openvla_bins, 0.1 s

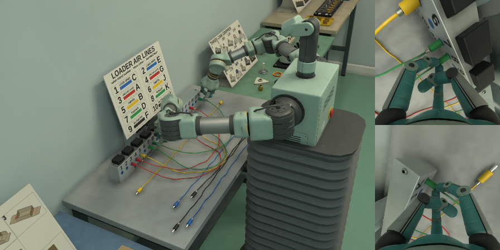R 88 -138 2263, -27 71 66, 83 51 -21, 13, tips 0 28 101, 8 0 142, -8 0 142. L -128 83 1940, -27 71 66, -83 -51 21, 13, tips 0 -28 101, 8 0 142, -8 0 142. Base. Camera 1160, -5 -84 -54

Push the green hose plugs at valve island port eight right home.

128 128 128 128 128 128 10 128 128 128 144 133 137 112 132 136 128 128 128 128 128 128 27 128 128 128 128 128 128 128 128 128 128 128 128
